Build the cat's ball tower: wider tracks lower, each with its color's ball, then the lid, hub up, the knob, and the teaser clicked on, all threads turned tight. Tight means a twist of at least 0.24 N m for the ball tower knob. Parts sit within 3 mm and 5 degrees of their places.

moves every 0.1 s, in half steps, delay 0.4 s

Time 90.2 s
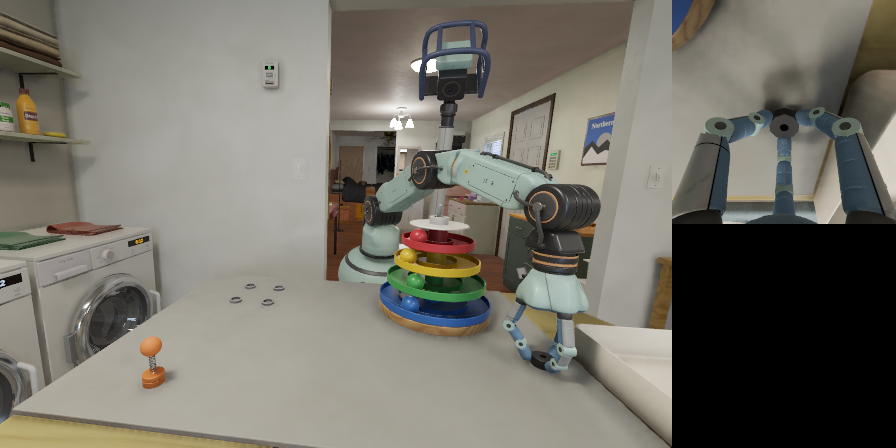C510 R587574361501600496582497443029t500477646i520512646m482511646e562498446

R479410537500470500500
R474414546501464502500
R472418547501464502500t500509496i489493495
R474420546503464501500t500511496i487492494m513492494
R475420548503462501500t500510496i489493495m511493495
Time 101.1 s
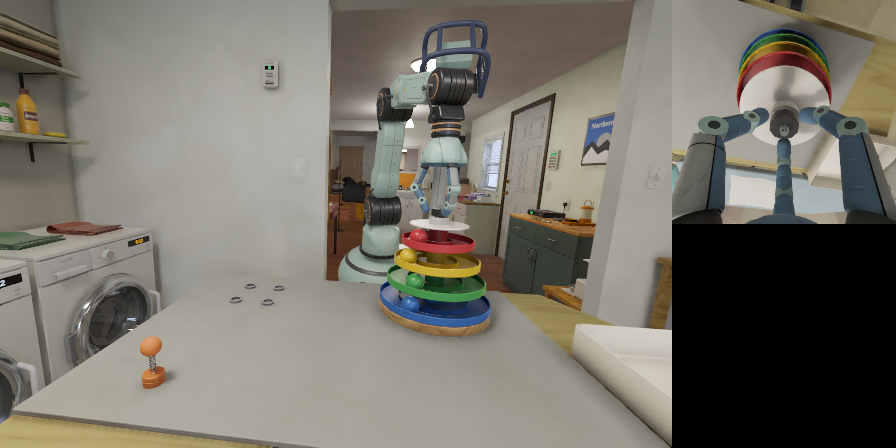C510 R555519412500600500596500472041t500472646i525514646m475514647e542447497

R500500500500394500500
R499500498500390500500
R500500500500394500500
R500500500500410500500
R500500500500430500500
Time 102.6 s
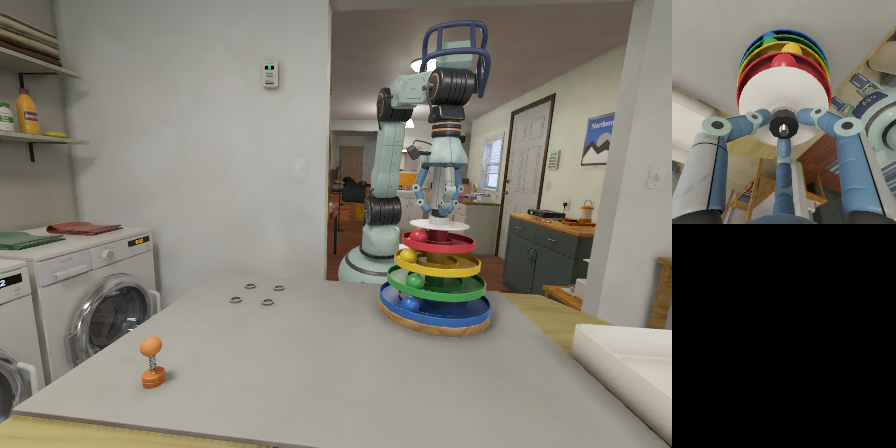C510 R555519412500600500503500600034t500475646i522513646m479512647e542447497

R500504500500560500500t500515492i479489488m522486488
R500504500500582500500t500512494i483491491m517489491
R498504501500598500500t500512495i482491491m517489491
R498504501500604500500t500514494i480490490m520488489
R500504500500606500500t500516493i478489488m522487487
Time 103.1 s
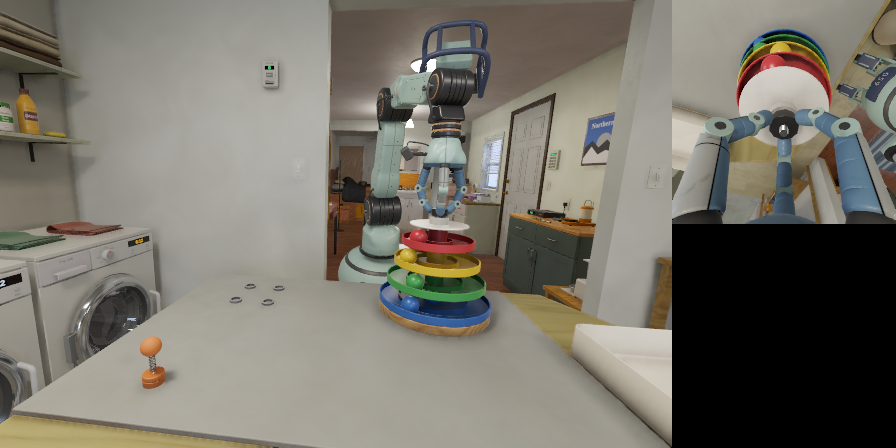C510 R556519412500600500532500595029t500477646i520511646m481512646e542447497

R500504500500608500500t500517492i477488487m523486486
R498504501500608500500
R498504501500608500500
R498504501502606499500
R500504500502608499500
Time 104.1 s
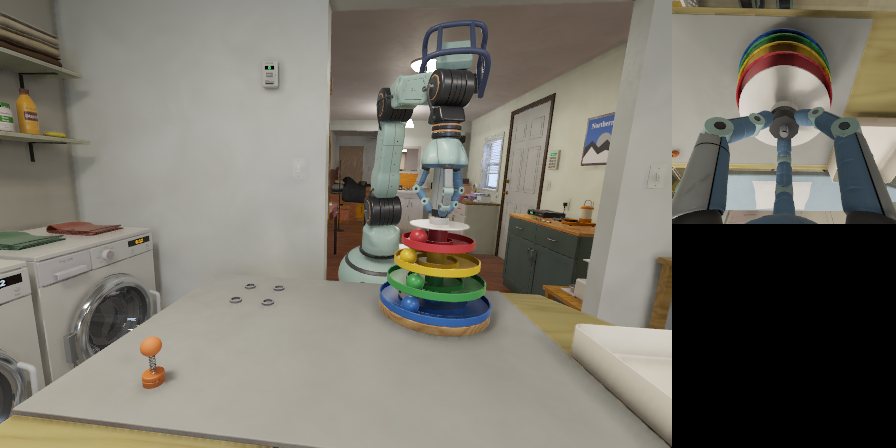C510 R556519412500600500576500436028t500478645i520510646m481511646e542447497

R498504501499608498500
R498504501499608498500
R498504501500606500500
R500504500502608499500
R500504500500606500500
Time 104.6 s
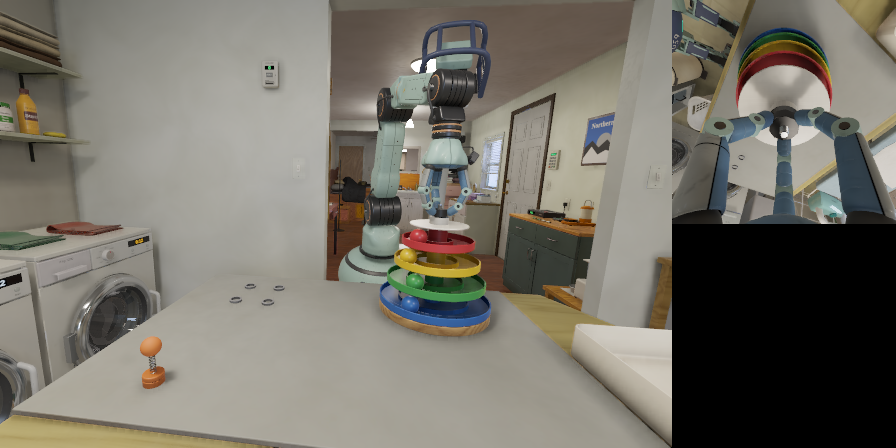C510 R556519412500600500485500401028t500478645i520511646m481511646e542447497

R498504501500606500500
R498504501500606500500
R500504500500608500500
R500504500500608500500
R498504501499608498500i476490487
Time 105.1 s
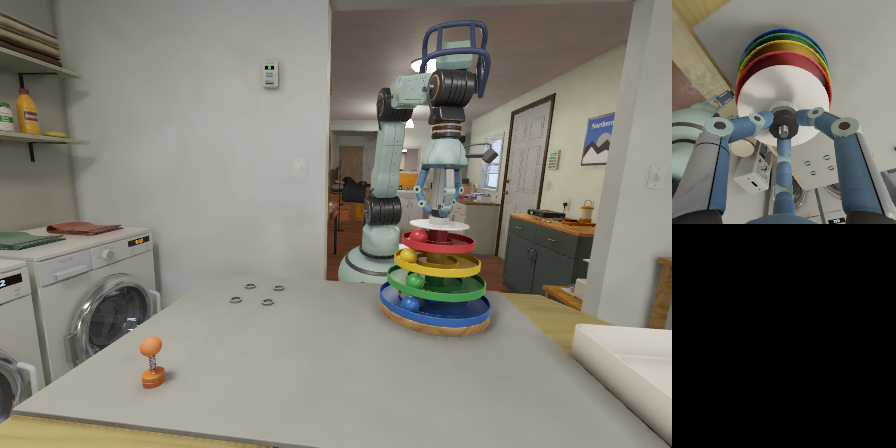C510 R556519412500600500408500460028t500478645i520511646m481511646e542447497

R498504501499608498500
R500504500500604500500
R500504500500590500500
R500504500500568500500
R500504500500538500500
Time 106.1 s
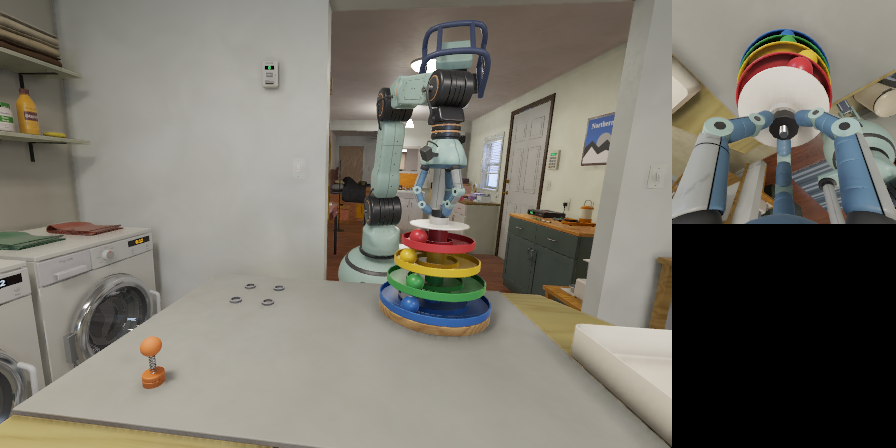C510 R555519412500600499467501594028t500478645i519511645m481511646e542447497

R500500500500484500500t500498500i502501500m498501500
R500500500500474500500t500497500i503502500m497502500
R500500500501458502500
R500498500501440502500
R500498500500418500500m498501500
R500500500500400500500t500498500i502501500m498501500
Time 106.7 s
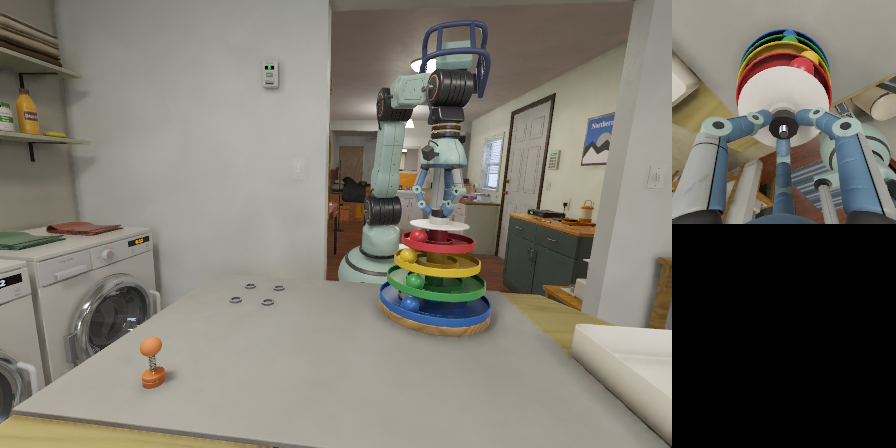C510 R555519412500600500460501592032t500476646i521512646m479511646e542447497

R500500500500392500500m498501500
R500500500500394500500m499501500
R500500500500392500500t500498501
R500500500500392500500
R500500500500392500500
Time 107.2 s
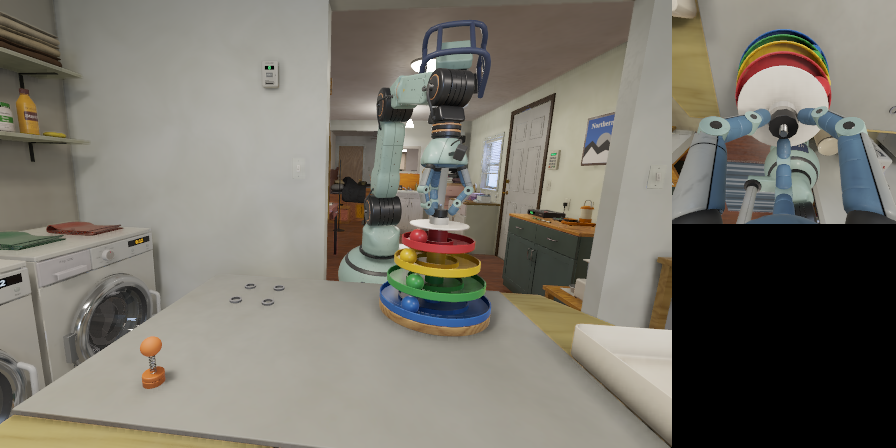C510 R555519412500600500409500542038t500473646i523514646m476513646e542447497

R500500500500392500500
R500500500501392502500
R500500500501390502500
R500500500500390500500
R500500500500394500500
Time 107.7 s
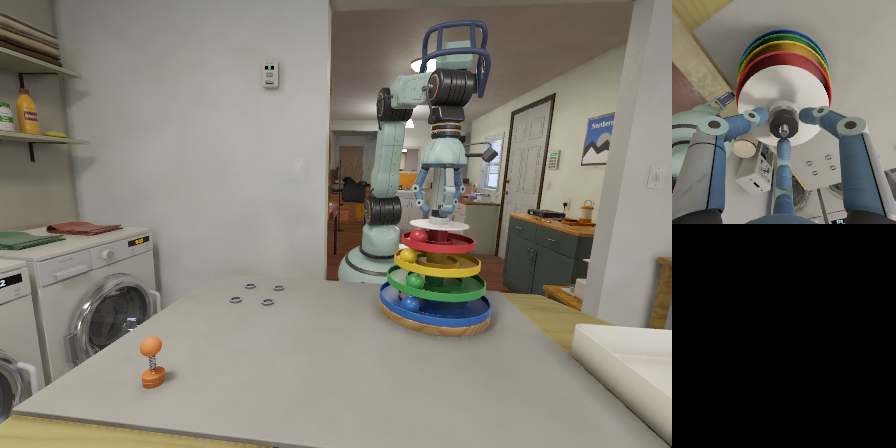C510 R556519412500600500417500445041t500471647i524514646m475514646e542447497

R500500500500394500500
R500500500500392500500
R499500498501390502500
R500500500501392502500
R500500500500394500500
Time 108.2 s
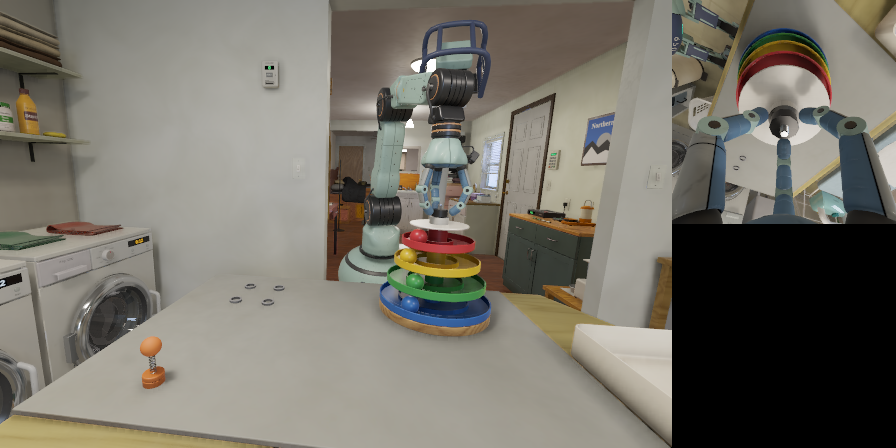C510 R556519412500600500504500400041t500471647i524514646m475514646e542447497

R500500500500394500500
R500500500500392500500
R500500500500392500500
R500500500501392502500
R500500500501394502500
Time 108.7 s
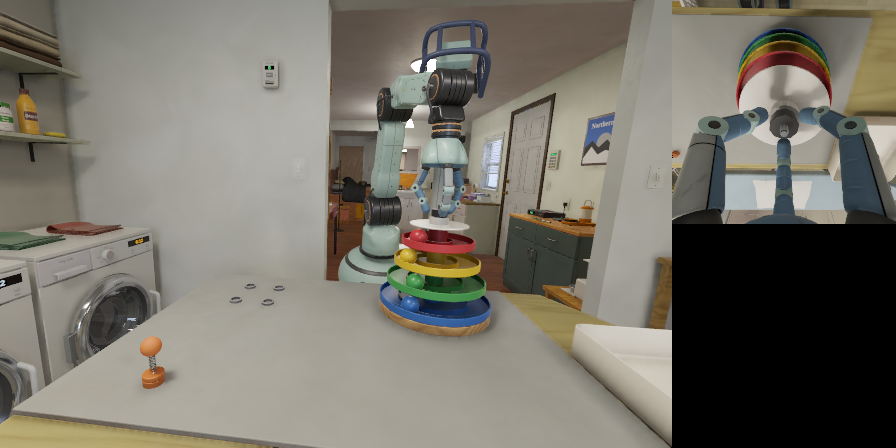C510 R555519412500600500587500452041t500471647i524514646m475514646e542447497

R500500500500392500500
R500500500500394500500
R500500500500394500500
R500500500500394500500
R500500500500410500500
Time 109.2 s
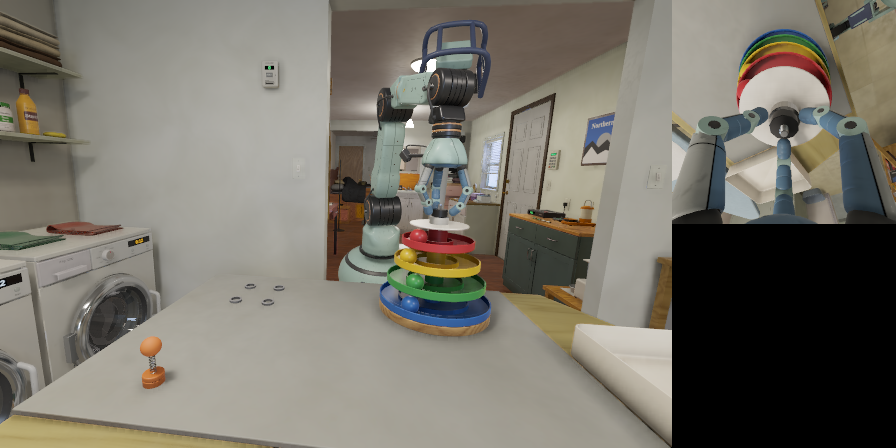C510 R555519412500600500587500550041t500471647i524514646m475514646e542447497

R500500500500432500500
R500500500500462500500
hold
hold
Rt500505500i497498500m504498500
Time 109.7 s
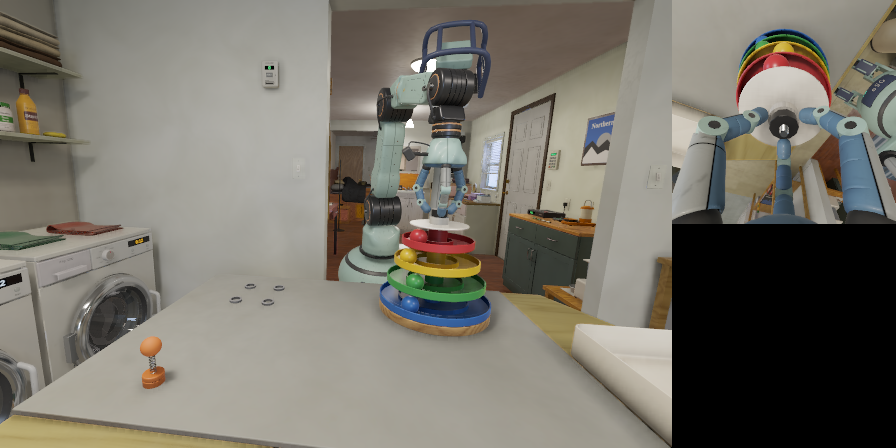C510 R555519412500600500513500599041t500471647i524514646m475514646e542447497

R500500500500504500500
R500500500500508500500t500505500m504498500
R500500500500510500500t500505500i497498500m504498500
R500502500500518500500t500505500i497498501m500500501
R500502500500530500500t500500499i497498501m499500500
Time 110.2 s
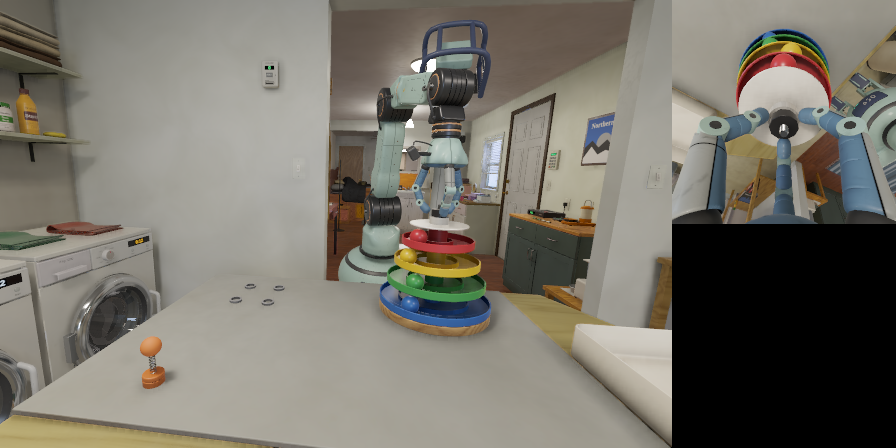C510 R555519412500600500503500600038t500473647i523513646m477513646e542447497

R500502500500544500500t500504498i496498499m505496498
R500504500500560500500t500512495i487494494m515490493
R500506500500580500500t500516494i483492491m519488490
R500506500500598500500t500514494
R500504500500604500500t500515493i481492490m519488489
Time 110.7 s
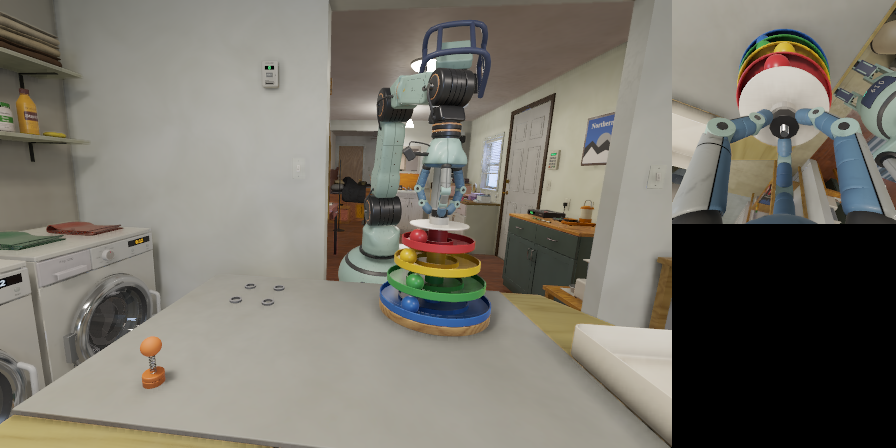C510 R556519412500600500522500597032t500477647i521511647m479513647e542447497

R501504502500606500500t500517492i478490488m521487488
R501504502500608500500t500519491i476489486m523485486
R500504500500606500500
R502504499499606498500t500518491i476490487
R502504499499606498500
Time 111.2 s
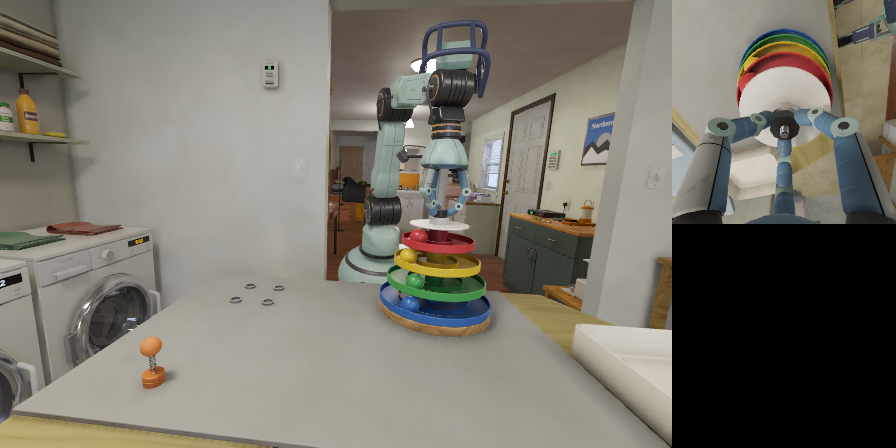C510 R555519412500600500588500548028t500479646i520510646m481512646e542447497

R502504499502606499500
R502504499502606499500
R501504497500608500500
R501504497500606500500
R499504498499606498500
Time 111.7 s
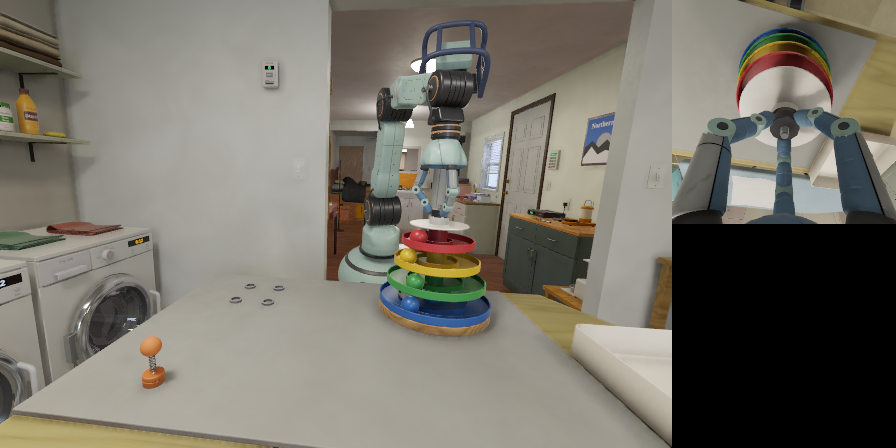C510 R555520412500600500587500451028t500479646i520510646m480512646e542447497

R499504498499608498500
R499504498500606500500
R499504498500606500500
R499504498500606500500
R499504498500608500500
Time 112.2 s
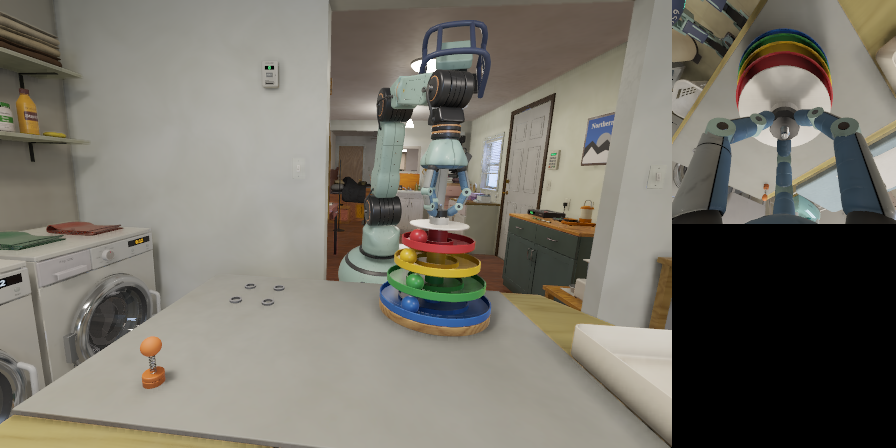C510 R556520412500600500505500400028t500479646i520510646m481511646e542447497

R499504498500606500500
R497504499500608500500t500518492i476491487m524486486
R497504499500608500500
R497504499500608500500
R498504501500606500500
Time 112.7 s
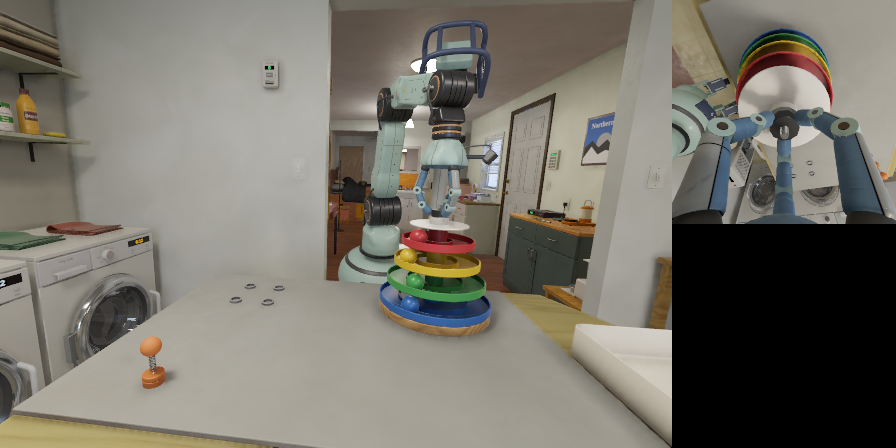C510 R556520412500600500418500443028t500479646i520510646m480511646e542447497

R498504501500606500500
R498504501500606500500
R498504501500606500500
R498504501500590500500
R498504501500570500500
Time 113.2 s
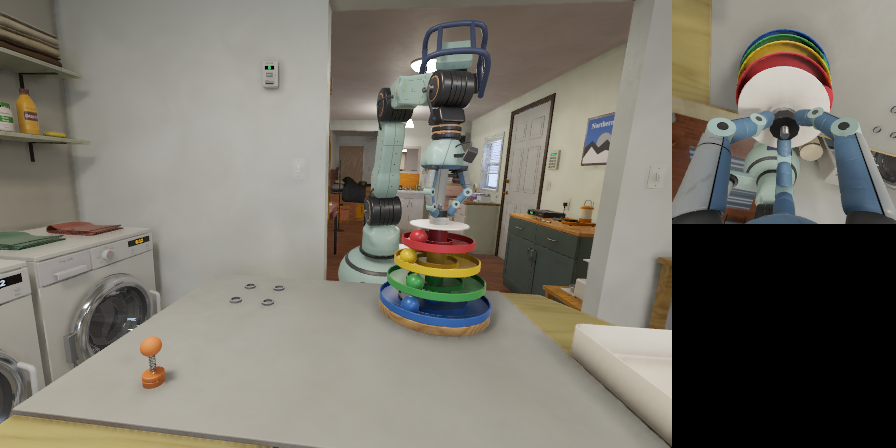C510 R556520412500600500408500539028t500479646i520510646m481512646e542447497

R498504501501538502500
hold
R501504502500502500500i475491486m524487486
hold
hold
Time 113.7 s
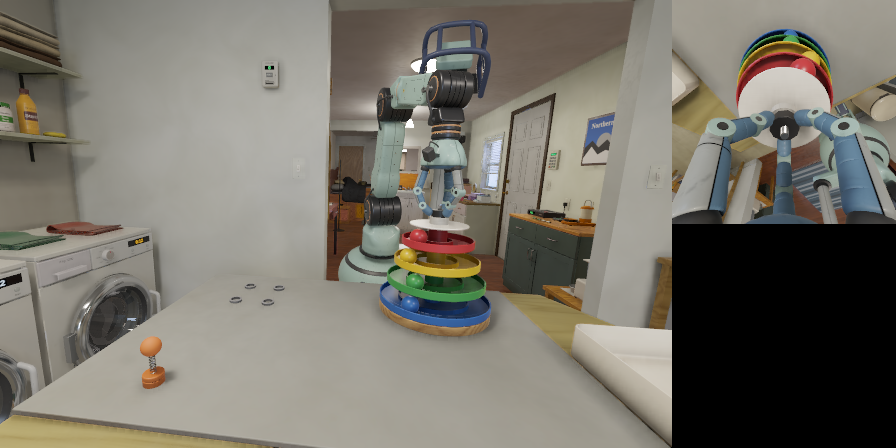C510 R556520412500600500465501594028t500479646i519510646m480512646e542447497

R498502501500496500500t500513494i481493490m519489490
R498500501500492500500t500505498i493498497m507496497
R499500503501486502500t500499500i501500500m499501500
R501500502501476502500t500497500i503501500m498502500
R500498500500456500500t500496500i504502500m497503500
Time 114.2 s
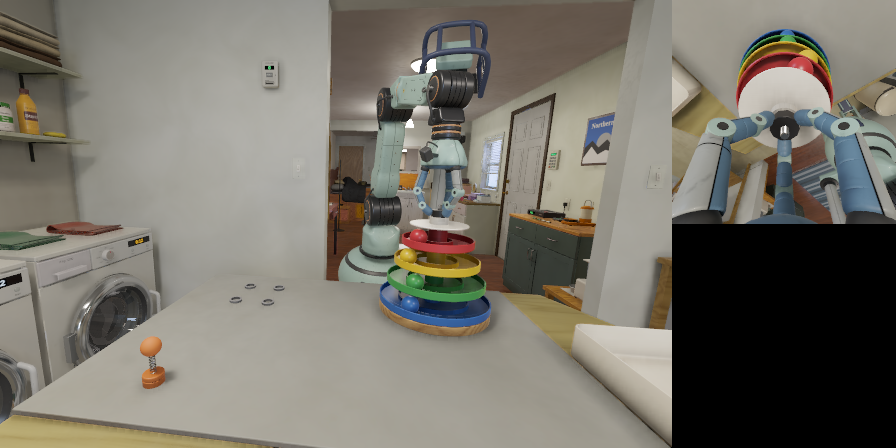C510 R556520412500600500467501594028t500479646i520510646m481512646e542447497

R500498500500438500500
R500498500500418500500t500498500
R500500500500402500500t500498500i501501500
R500500500500394500500t500498500m499500500
R500500500500392500500t500498500m499500500
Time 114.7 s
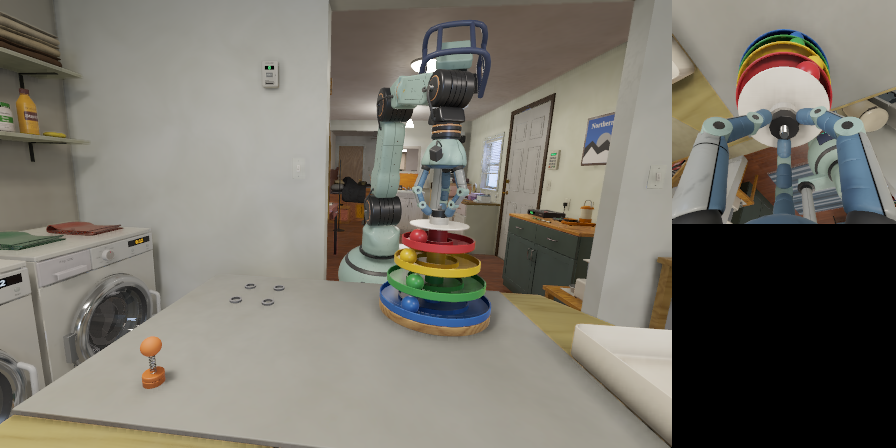C510 R555519412500600500443500582036t500475646i523512646m477514646e542447497

R500500500500392500500i501501500
R498500501501394502500i501501501m499500500
R500500500501390502500
R500500500500392500500
R500500500500394500500
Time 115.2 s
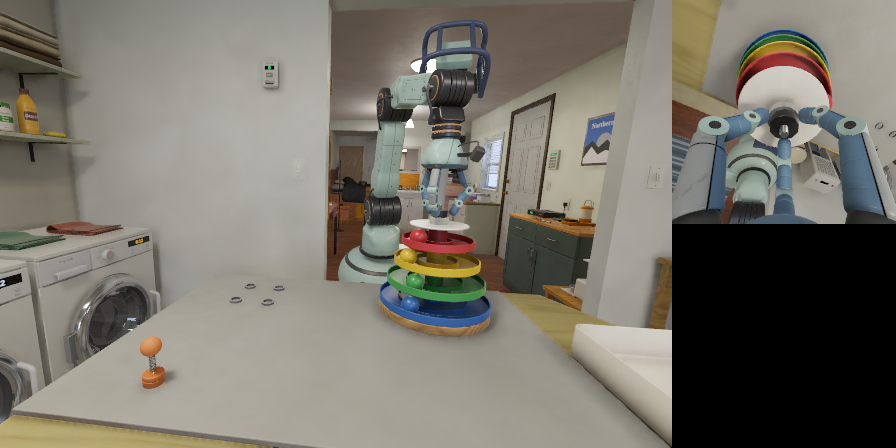C510 R556519412500600500400500502040t500472646i524513646m476514646e542447497

R500500500500392500500
R500500500500390500500
R500500500500394500500
R500500500501392502500
R500500500501390502500
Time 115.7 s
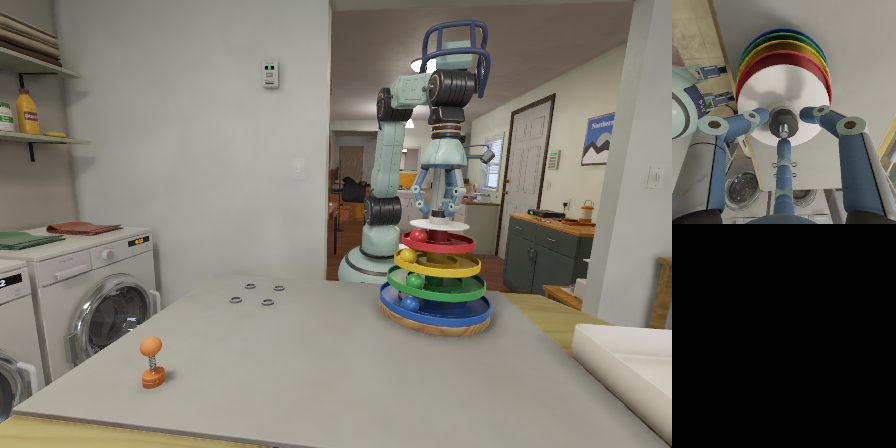C510 R555519412500600500446500416042t500472646i525514647m475514646e542447497

R500500500500394500500
R500500500500394500500
R500500500500392500500
R500500500501392502500
R500500500501392502500
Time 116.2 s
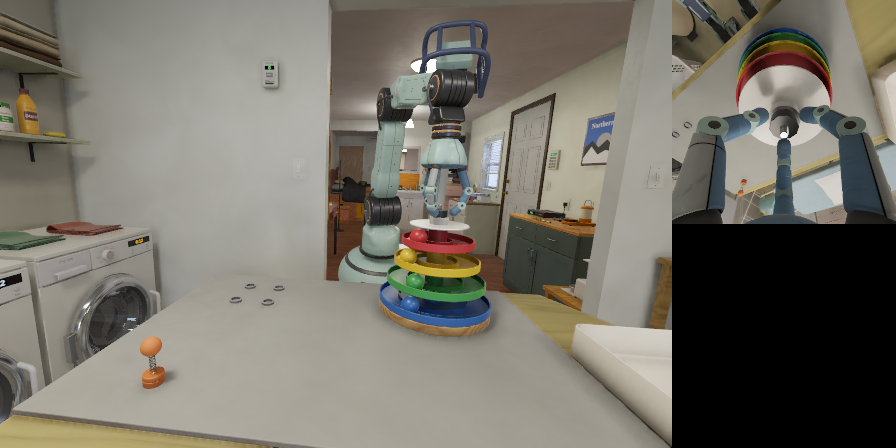C510 R556519412500600500544500410042t500472646i525514647m475514646e542447497

R500500500500392500500
R500500500500392500500
R500500500500394500500
R500500500500394500500
R500500500500392500500
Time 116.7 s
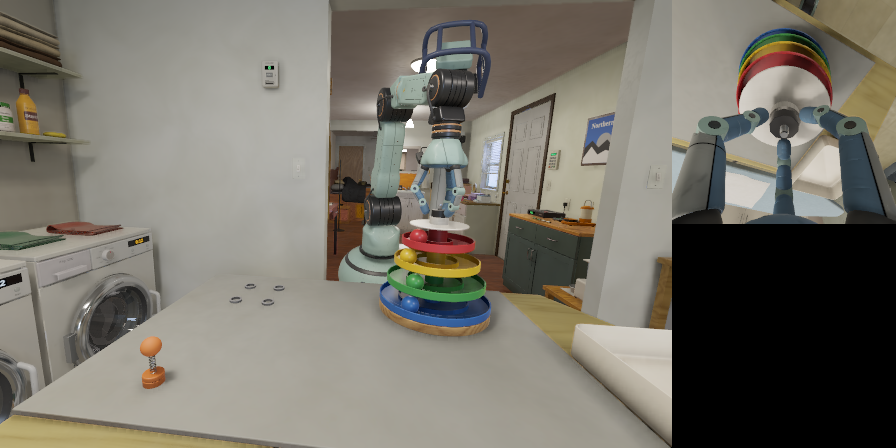C510 R556519412500600500600500491042t500472646i525514647m475514646e542447497

R500500500500392500500
R500500500500396500500
R500500500498410501500
R500500500498430501500
R500500500500460500500
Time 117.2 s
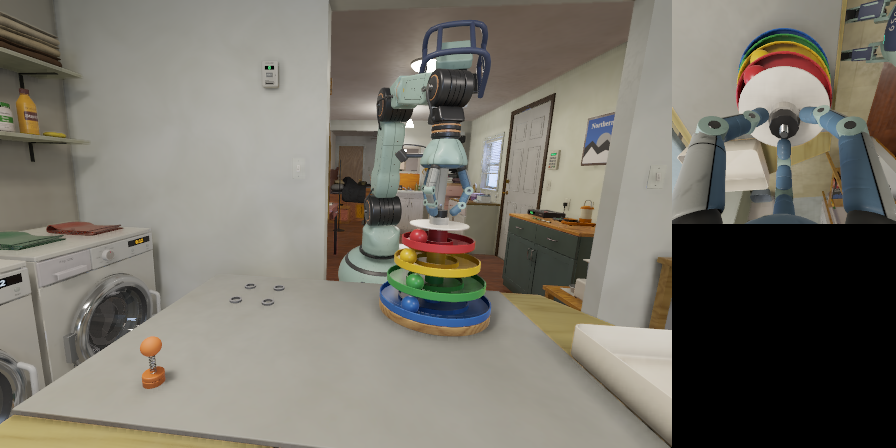C510 R556519412500600500560500580042t500472646i525514647m475514646e542447497

hold
hold
hold
R500500500500502500500t500504500i495498500m504498500
R500500500500504500500
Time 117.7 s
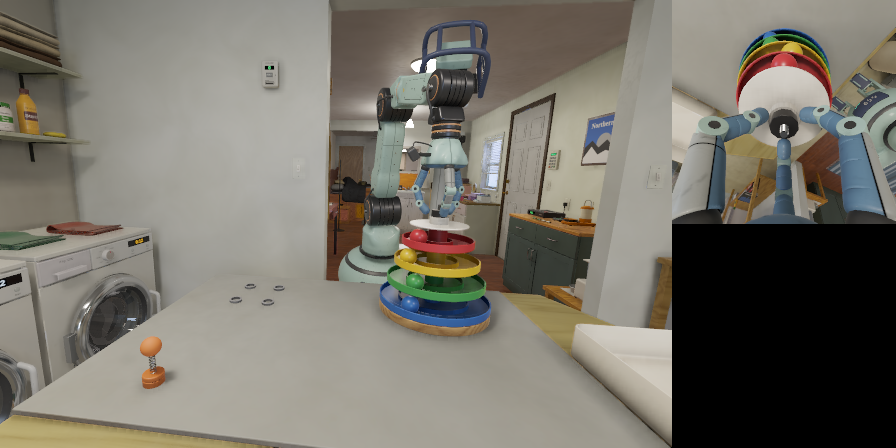C510 R556519412500600500501500600042t500472646i525514647m475514646e542447497

R500500500500508500500t500504500i495497500m504498500
R500500500500510500500t500504500i495497500m504498500
R500502500500518500500t500504500i495497500m504498500
R500502500500528500500t500501500i498499499m501499500
R500502500500544500500t500507497i489494494m509493495
R500504500500562500500t500514494i480490489m518488490
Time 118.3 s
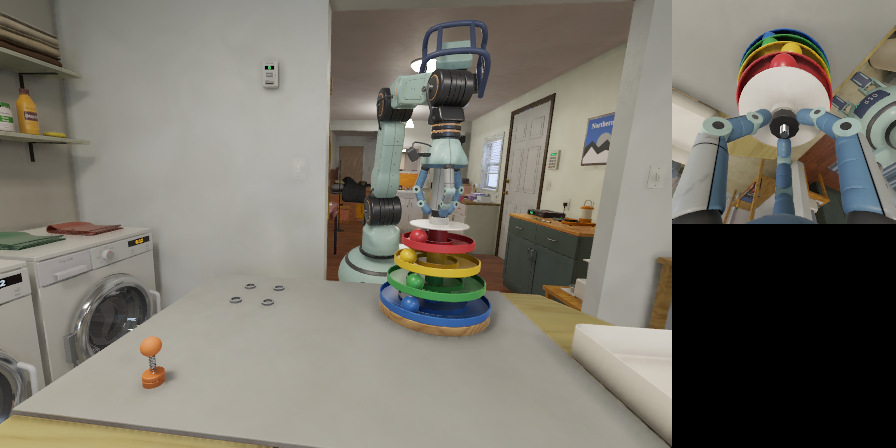C510 R556519412500600500505500600034t500475646i521512647m478513646e542447497

R500504500500582500500t500519491i474489485m523484486
R500504500500598500500t500512494i481494491m515488491
R500504500500606500500t500514494i479494490m516486490
R500504500500608500500t500515493i476493488m518484489
R500504500500608500500t500517492i473493486m520482487
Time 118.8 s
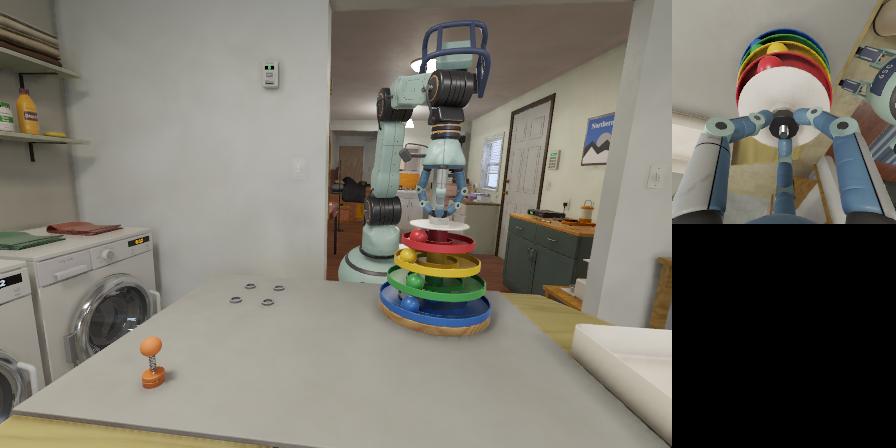C510 R555520412500600500539500592029t500478646i520509646m481513646e542447497

R500504500502604499500m519481488
R500500500500482500500i471497486m517480488
Ri469499486m514479488
hold
Ri473494487m520483487
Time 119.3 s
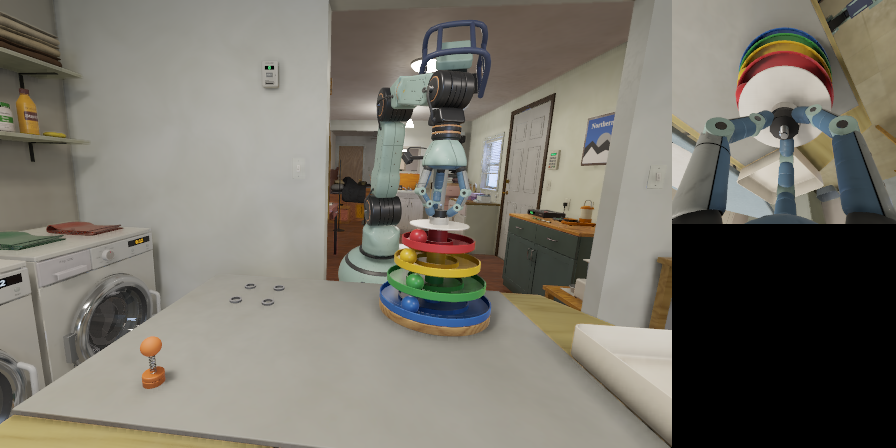C510 R556520412500600499598500521028t500478646i522506646m484514645e542447497

hold
hold
R501502497500510500500t500519490i471493484m524482484
R501504497500520500500t500520490i470492483m525481483
R501506497500530500500t500521489i469492482m525480482
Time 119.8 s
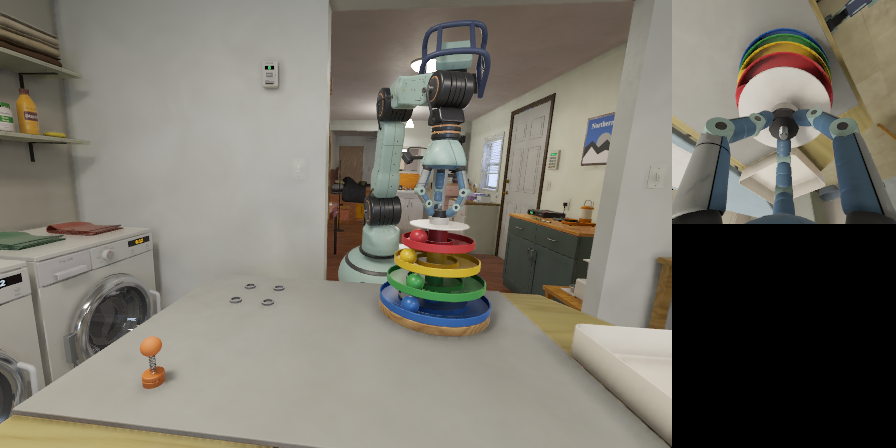C510 R555520412500600499596500529028t500478646i519509646m480511646e542447497

R501504497500536500500
R500504500500540500500i467494482m523478483
R500500500500498500500
Ri464498482m520475483
hold
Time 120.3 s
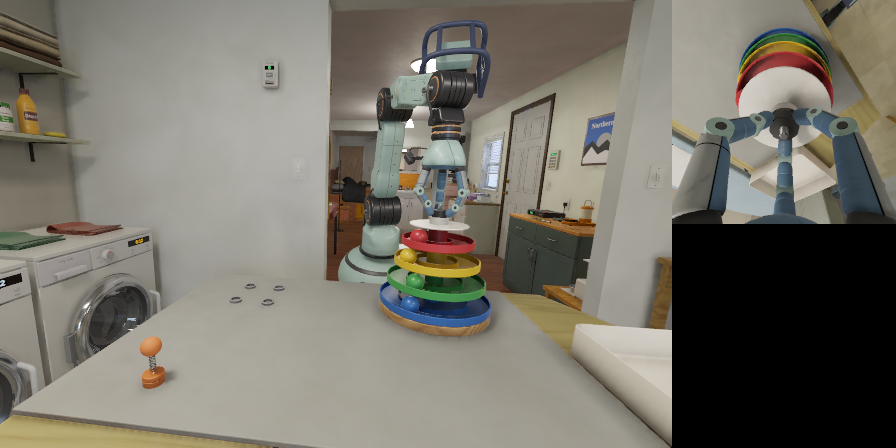C510 R555520412500600499599500516027t500479645i520508646m482513645e542447497

hold
hold
hold
Rt501520490i465497482m522475483
hold
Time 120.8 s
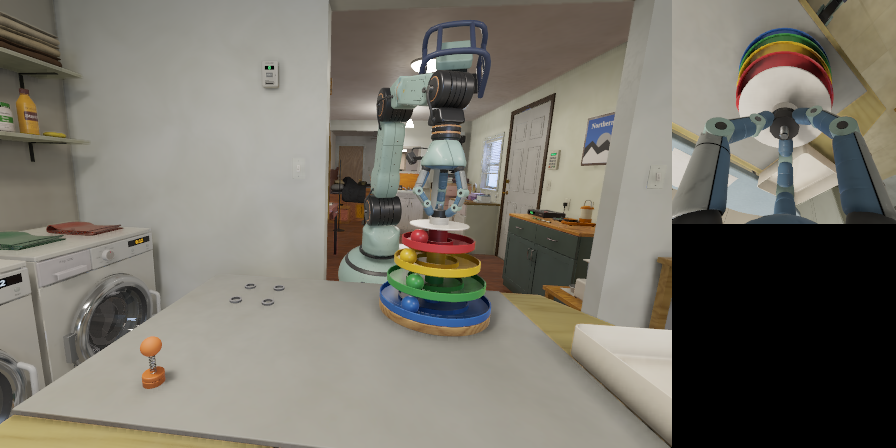C510 R555520412500600500599500511027t500479645i520508646m482513645e542447497

hold
Rt501520490i465498482m522475482
Rt501515493i472495486m520483487
Rt500505498i491498497m506493497
R502498499t500499500i501500500m499500500
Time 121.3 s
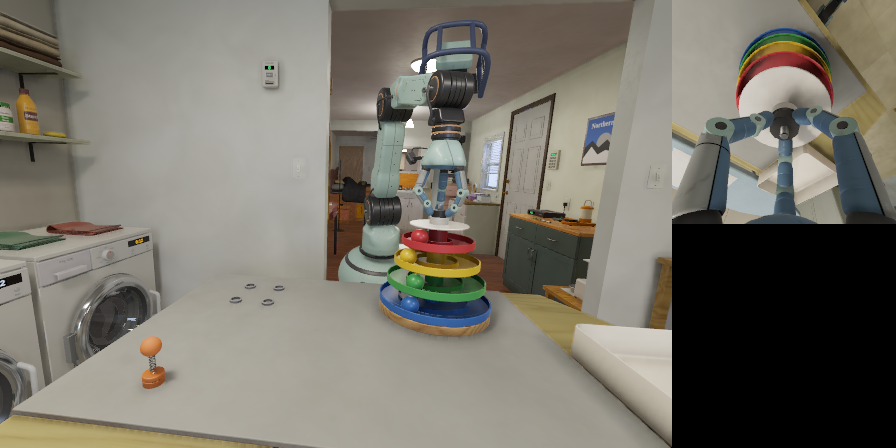C510 R555520412500600500599500512027t500479645i520508646m482513646e542447497

Rt500497500i502502500m497501500
R500500500t500496500i503504500m495502500
Rt500491500i507508500m491503500
Ri507509500
Rt500495501i504505501m495501501
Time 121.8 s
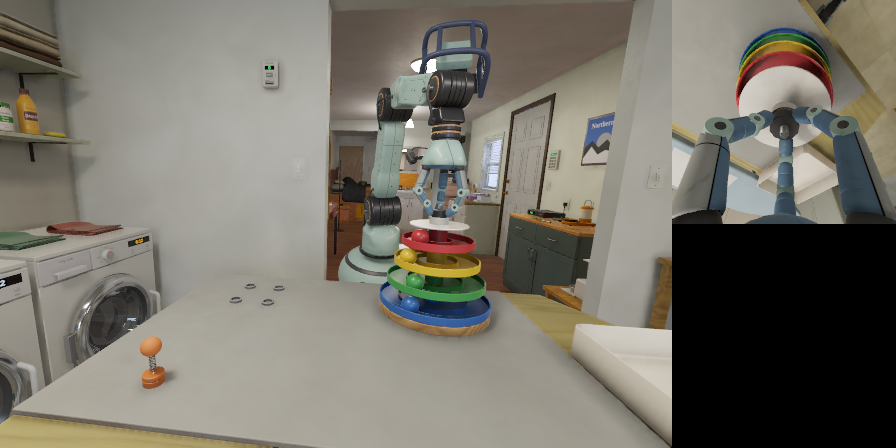C510 R556520412500600499599500511030t500477646i522507646m482514646e542447497

R500494500t500496501i503503501m496501501
R498480501i501501500
R493462499500502500500
R481442491497508499500
R467436479495518498500
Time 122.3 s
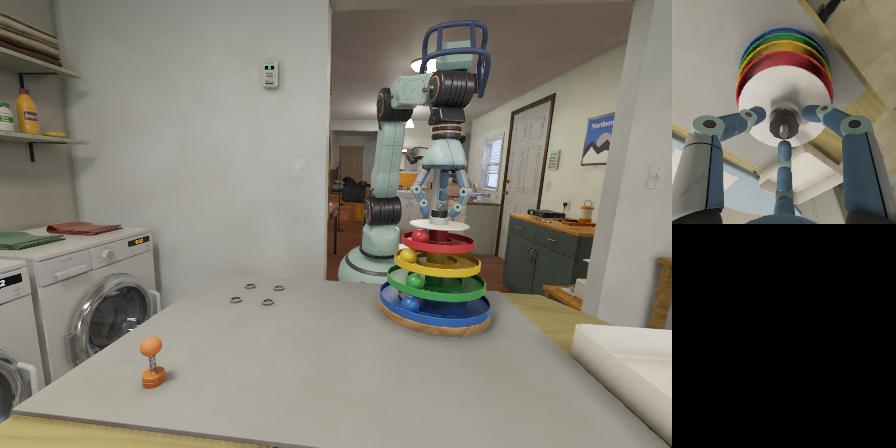C510 R556520412500600499599500510049t500468646i529516646m473517646e542447497

R452450471492528497500
R442464466489534496500
R437470464489534496500
R436474463489534496500
R436482463488536497500
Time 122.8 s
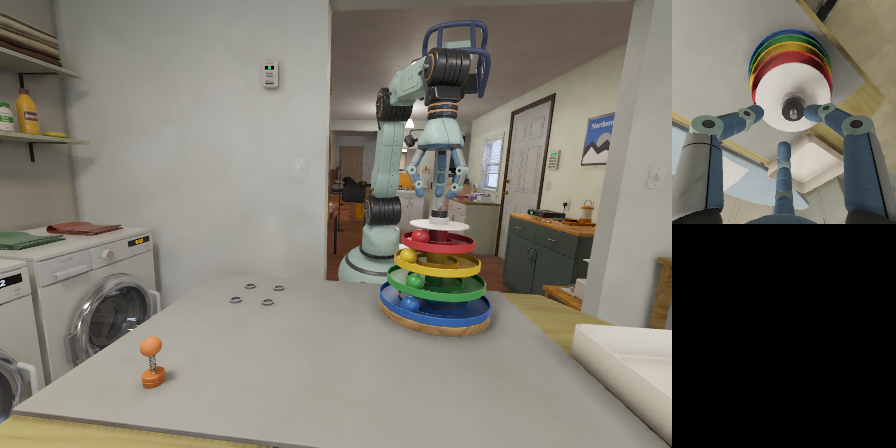C510 R552508410501600497600500503053t500465647i530517646m470517647e542447497

R437490464488536497500
R435498465487534495500
R434506463487534495500
R432512464488534497500
R432520464489534494500
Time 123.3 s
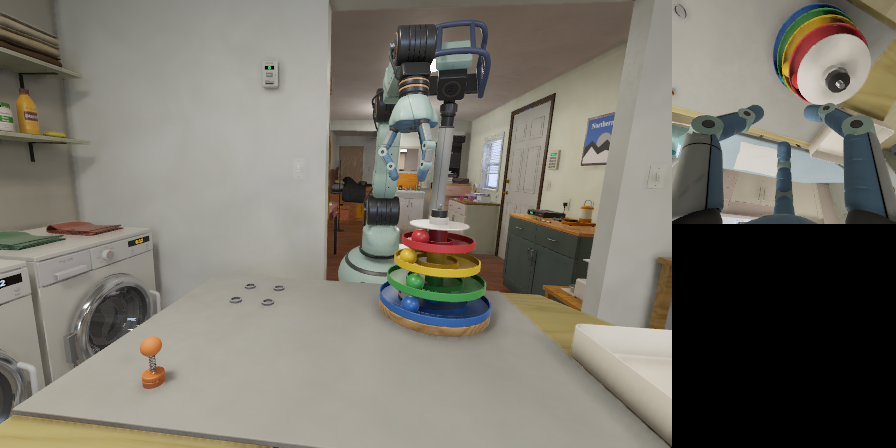C510 R535500399502599487596494471053t500465647i530517646m470517647e539448493

R431526462487534495500
R429534463487534495500
R430538465486534493500
R428542464486534493500
R428546464484534494500
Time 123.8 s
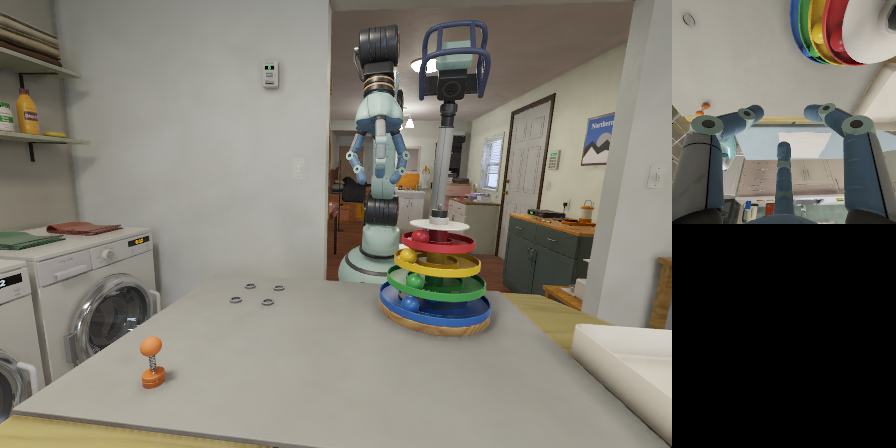C510 R516502389501597475581484443053t500465647i530517646m470517647e534451489

R425552463484534494500
R426554465486532493500
R423556464485532491500
R423558464483532492500
R423562464483534492500
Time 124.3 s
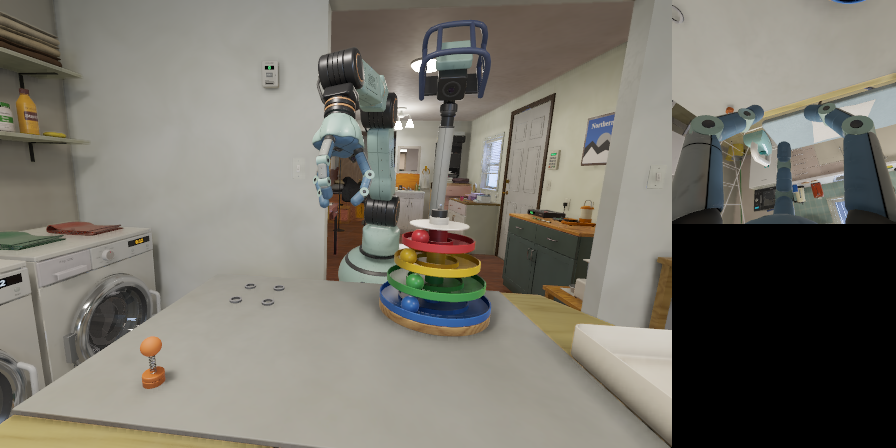C510 R496513379498593463557471423053t500465647i530517646m470517647e528455483

R421562464483532492500
R421562464483532490500
R419562465483532490500
R419558465481530491500
R419554465481530491500
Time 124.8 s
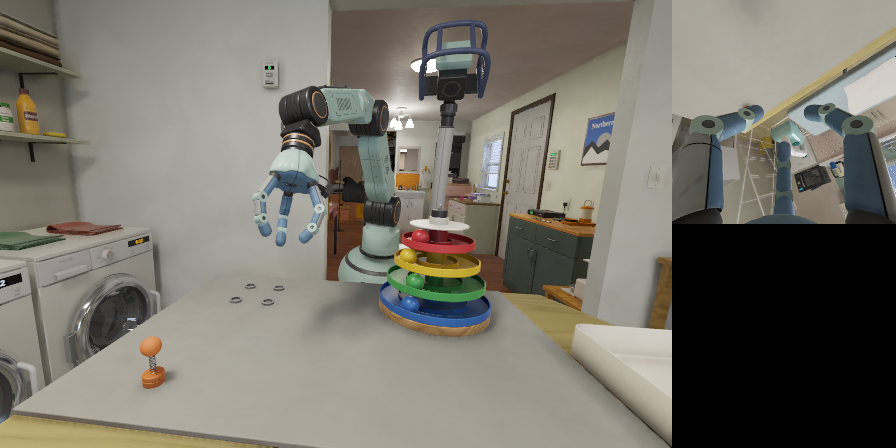C510 R475528368492588452528456415053t500465647i530517646m470517647e519462474

R415552465480530489500
R417548464480528489500
R426544469483526490500
R447530477486518493500
R470516487492510497500
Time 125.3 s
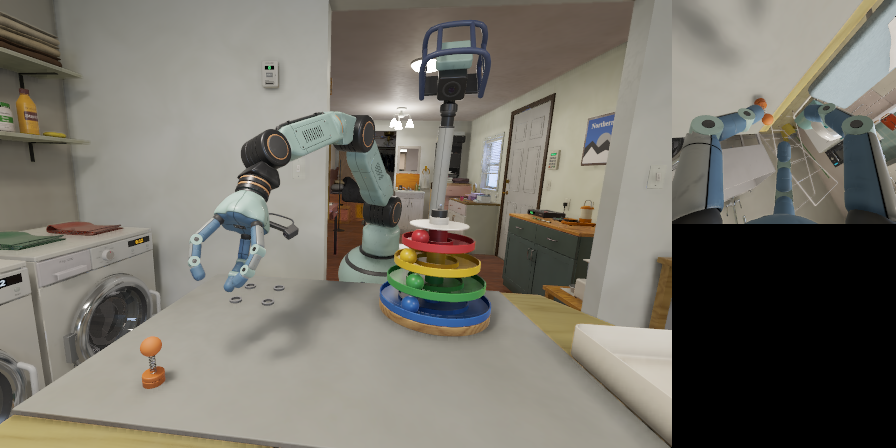C510 R452544358484580442497441419053t500465647i530517646m470517647e508475465

R489508494496506500500
hold
hold
R500500500
hold
